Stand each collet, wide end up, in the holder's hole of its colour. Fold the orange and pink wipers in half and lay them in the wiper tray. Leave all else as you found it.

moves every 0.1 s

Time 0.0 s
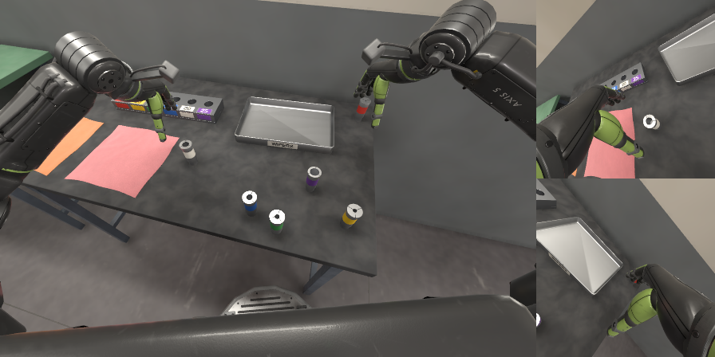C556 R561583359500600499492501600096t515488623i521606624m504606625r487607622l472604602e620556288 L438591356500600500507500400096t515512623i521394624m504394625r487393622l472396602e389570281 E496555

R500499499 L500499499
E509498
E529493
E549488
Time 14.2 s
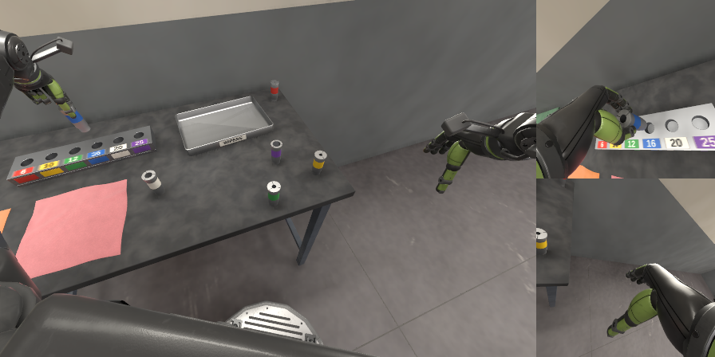C552 R596592329501600500524500597096t515488623i521606624m504606625r487607622l472604602e635557243 L358592381500600500569500427023t515474624i524436626m506436625r490457556l478458551e385562290 E510552

L503510500
L504523502
L503528501t501476492
L502525499
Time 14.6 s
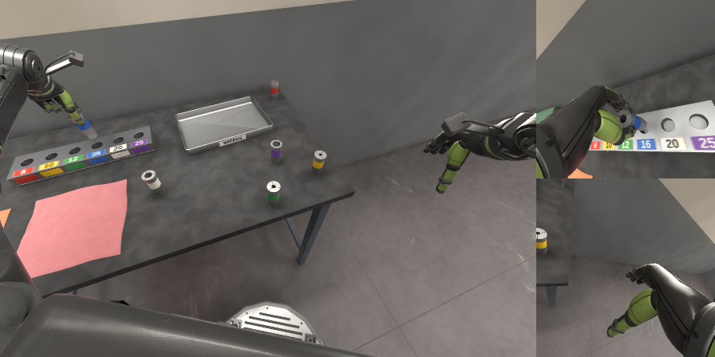C552 R596592329501600500524500597096t515488623i521606624m504606625r487607622l472604602e635557243 L359601382500600500568500427023t515474624i524436626m506436625r490457556l478458551e385565289 E510552

L501514498
hold
hold
hold
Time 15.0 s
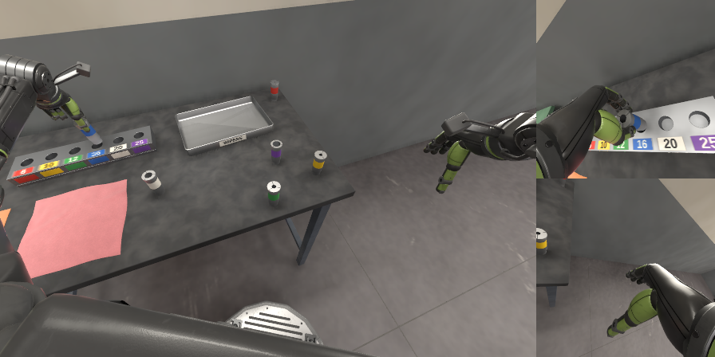C552 R596592329501600500524500597096t515488623i521606624m504606625r487607622l472604602e635557243 L359605382500600500568500427023t515474624i524436625m506436625r490457556l478458551e385566288 E510552

hold
hold
L498502497500500502500
L495506495500500503500
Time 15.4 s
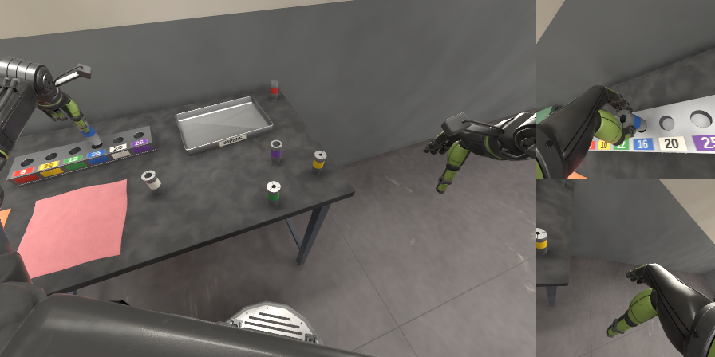C552 R596592329501600500524500597096t515488623i521606624m504606625r487607622l472604602e635557243 L358606382499600500569501427023t515474624i524436625m506436625r490457556l478458551e385567288 E510552

L496511496
L499515498500500501500
L501517499
L501515499
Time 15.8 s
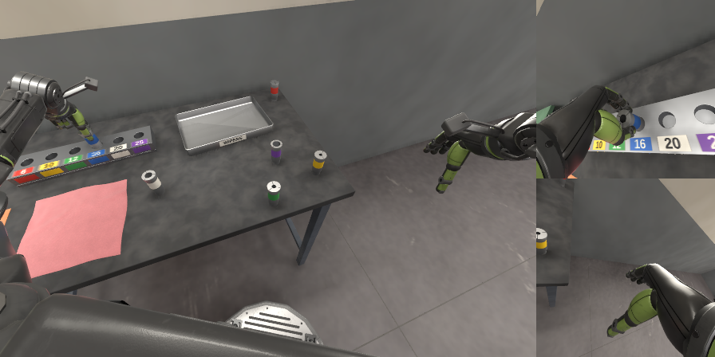C552 R596592329501600500524500597096t515488623i521606624m504606625r487607622l472604602e635557243 L357614381498600500568501427023t515474624i524436625m506436625r490457556l478458551e385569287 E510552

L501507499
L501500498
hold
hold
hold
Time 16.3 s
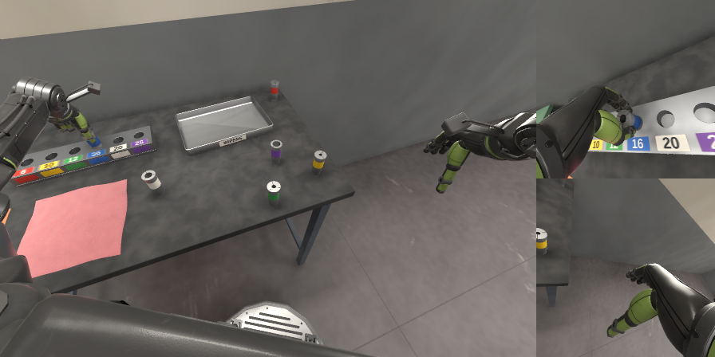C552 R596592329501600500524500597096t515488623i521606624m504606625r487607622l472604602e635557243 L357615381497600500568501427023t515474624i524436625m506436625r490457556l478458551e385570287 E510552

hold
L501499499t501488497i499506498m500506498
Lt500501500i500501500m500501500
L501497499t500502500i500498500m500498500
L501494499t500504500i500496500m500496500
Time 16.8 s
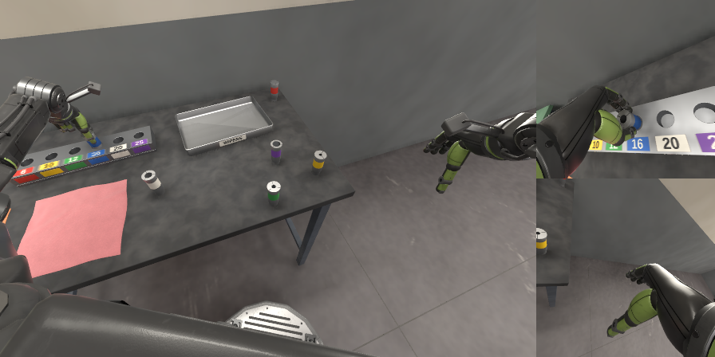C552 R596592329501600500524500597096t515488623i521606624m504606625r487607622l472604602e635557243 L357616381497600500568502427027t515477625i524436626m506435626r490457556l478458551e385570287 E510552

L501484499t500508499i500488499m500489499r500501502l500501501
L502473498t500501500i500496500m500497500
L511467494500503500500t500509500i500488500m500489500r500502506l501502505
L524468491500505500500t500508500i500490500m500490500r500501504l501502504
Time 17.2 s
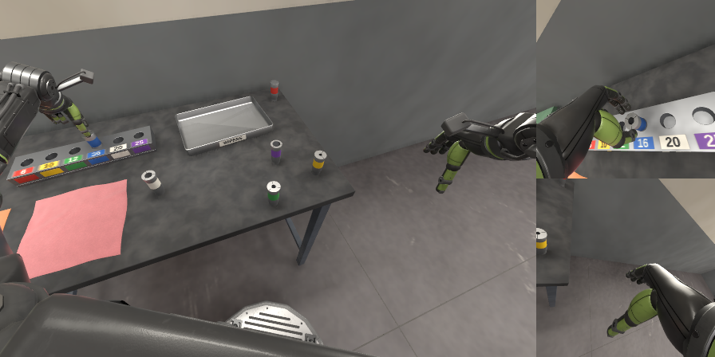C552 R596592329501600500524500597096t515488623i521606624m504606625r487607622l472604602e635557243 L359606381497600500567502426040t515482624i524427626m506427626r490458558l478459553e384567286 E510552

L536480487500508500500t500507500l501502504
L545493484499510500500r500500502l500500504e489494483
L548499483499511499500r500500502
L549501483500511499500r500500502
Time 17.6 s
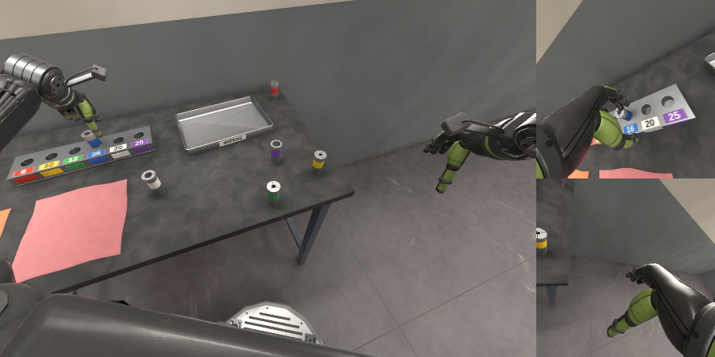C552 R596592329500600500524500597096t515488623i521606624m504606625r487607622l472604602e635557244 L377601375497600500556502417056t515489624i524418625m506417625r490459562l478461558e379564279 E510552

L549501483500511499500r500500502l501500502
L549500483499511499500r500500502
L550500483499511499500
L549501483500511499500t500502500i499498500m500498500r500501501
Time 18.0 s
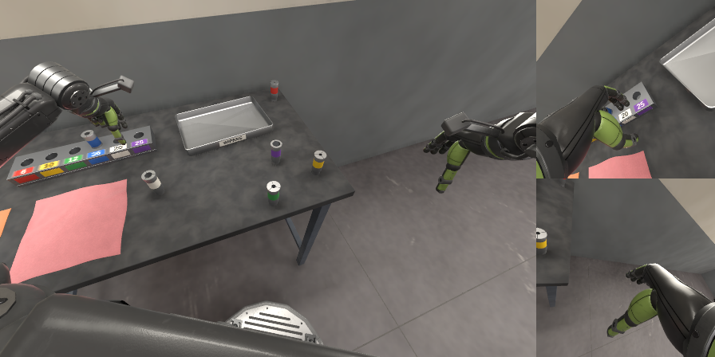C552 R596592330500600500524500597096t515488623i521606624m504606625r487607622l472604602e635557244 L399601368498600500542501409056t515489624i524417625m506417625r490459565l479461560e377564276 E510552

L549501483500511499500r500501501
L548500483499511499500
L548500484499511500500
L549500484500511500500
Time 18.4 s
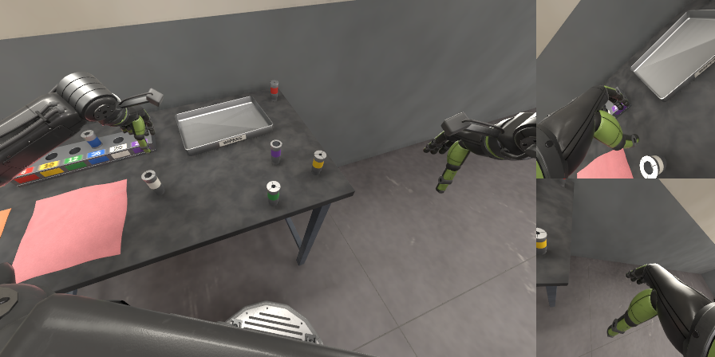C552 R596592330500600500524500597096t515488623i521606624m504606625r487607622l472604602e634557244 L420602361498600500526501403060t515490624i523416625m506415625r490460566l479461560e379566278 E510552

L548500484500511499500e509507513
L548500483499511499500
L548500483499511499500
L548500483500511499500t500502500i500498500m500498500
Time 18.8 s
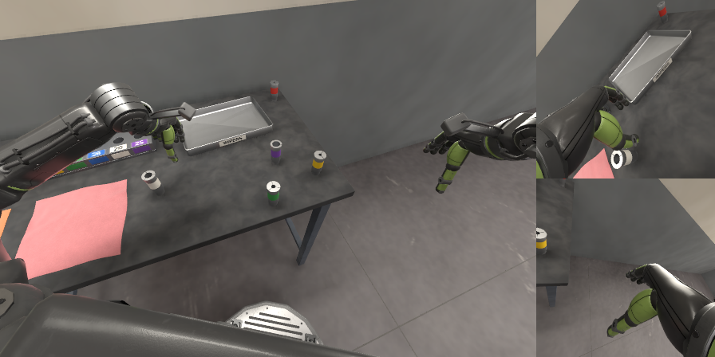C552 R596592330500600500524500597096t515488623i521606624m504606625r487607622l472604602e634557244 L442603354499600500509500400060t515490624i523416625m506415625r490460566l479461560e384571285 E510552

L548500483500511500500
L548500483500511500500
L548500484500510499500
L548500484500510499500
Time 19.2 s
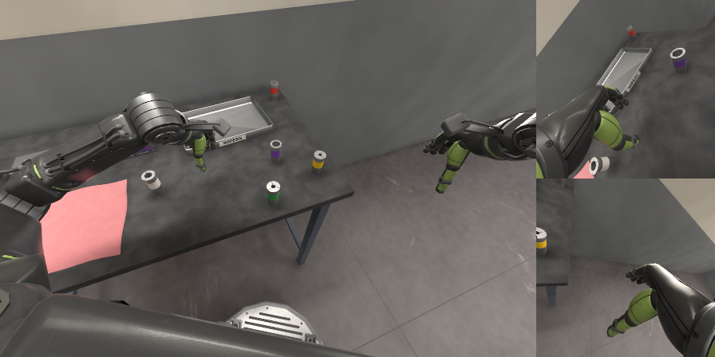C552 R596592330500600500524500597096t515488623i521606624m504606625r487607622l472604602e634557244 L463603347499600500493500400063t515492624i523414625m506414625r490460566l479461560e394578295 E510552

L548500484500511500500e530509524
L547500483500511500500
L547500483500511499500
L548500483499511499500
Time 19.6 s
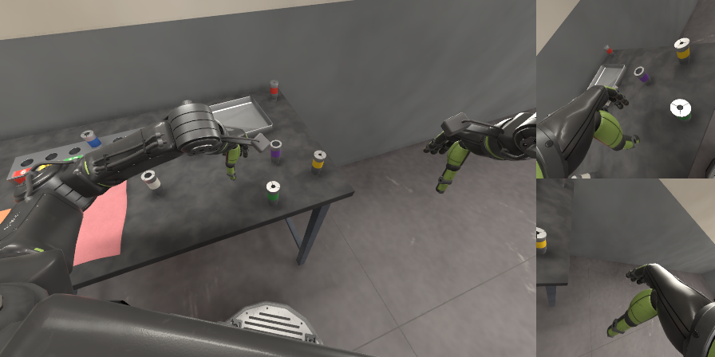C552 R596592329500600500524500597096t515488623i521606624m504606625r487607622l472604602e634557244 L485603340500600501476501403063t515492624i523414625m506414625r490460566l479461560e408582305 E510552

L547500483499511500500
L545500484500510500500
L537500487500509499500
L528499490500507499500
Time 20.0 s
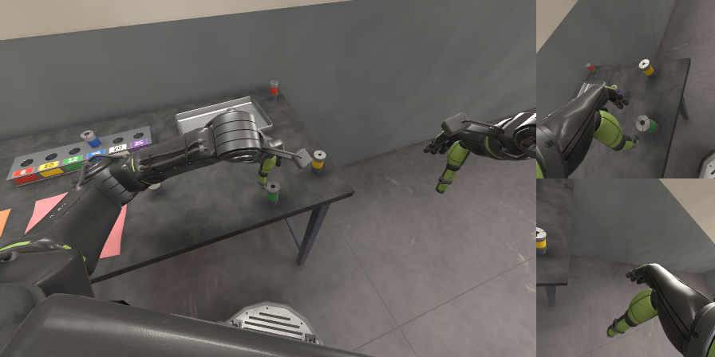C552 R596592329500600500524500597096t515488623i521606624m504606625r487607622l472604602e634557244 L504604334500600500462500408063t515492624i523414625m506414625r490460566l479461560e424585311 E510552

L514499494
L503499497
hold
hold
